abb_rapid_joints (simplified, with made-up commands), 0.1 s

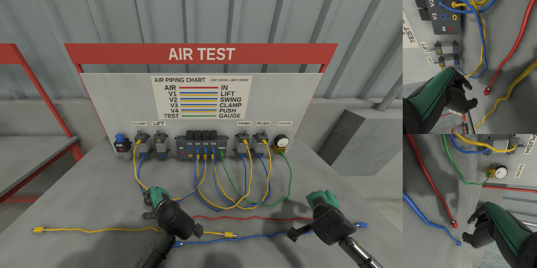R joints -25 41 4 130 -18 -75 10, 361 -448 903, -2 -77 -64, 100 -2 -1, 13, tips 15 27 124, 15 66 125, 7 43 74, -10 40 66, -21 39 60. L joints 1 13 -40 122 -51 -101 7, 372 191 909, 0 76 -65, -100 0 0, 13, tips 15 -27 124, 15 -67 125, 6 -43 74, -10 -40 66, -21 -39 60. Torso joints 318. Base. Head 0 30. Camera 115 0 1395, 84 0 -54, 0 -100 0
T_ROB_R: MoveAbsJ [-24.7,40.6,4.0,129.6,-18.3,-75.3,10.3], v10, fine, tool0;
T_ROB_R: g_MoveTo 13.0;
T_ROB_R: Set_thumb [15.2,26.8,124.1];
T_ROB_R: Set_index [14.9,66.5,125.5];
T_ROB_R: Set_middle [6.6,43.2,73.6];
T_ROB_R: Set_ring [-9.9,40.0,65.9];
T_ROB_R: Set_little [-21.0,39.2,59.8];
T_ROB_L: MoveAbsJ [1.3,13.1,-39.6,122.5,-50.8,-101.0,7.4], v10, fine, tool0;
T_ROB_L: g_MoveTo 12.6;
T_ROB_L: Set_thumb [15.1,-27.2,124.5];
T_ROB_L: Set_index [15.0,-66.6,125.4];
T_ROB_L: Set_middle [6.5,-43.2,74.4];
T_ROB_L: Set_ring [-10.1,-40.2,66.1];
T_ROB_L: Set_little [-21.0,-39.3,59.7];
Set_torso [317.9];
Set_base [0.0,0.0,0.0];
Set_head [-0.1,29.8];

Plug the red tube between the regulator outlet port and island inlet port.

T_ROB_R: MoveAbsJ [-24.6,39.1,1.3,125.7,-21.9,-71.9,12.9], v200, fine, tool0;
T_ROB_R: g_MoveTo 10.7;
T_ROB_R: Set_thumb [15.2,28.8,124.2];
T_ROB_R: Set_index [14.9,63.5,125.5];
T_ROB_R: Set_middle [5.8,43.4,73.2];
T_ROB_R: Set_ring [-10.0,39.9,65.9];
T_ROB_R: Set_little [-20.7,39.3,59.9];
T_ROB_L: MoveAbsJ [-0.3,13.9,-39.4,118.3,-50.6,-97.0,12.1], v200, fine, tool0;
T_ROB_L: g_MoveTo 9.7;
T_ROB_L: Set_thumb [15.2,-30.2,124.5];
T_ROB_L: Set_index [15.0,-63.6,125.4];
T_ROB_L: Set_middle [6.4,-43.3,74.6];
T_ROB_L: Set_ring [-10.1,-40.2,65.9];
T_ROB_L: Set_little [-20.7,-39.3,59.8];
Set_base [0.0,0.1,0.0];
Set_head [0.1,29.7];
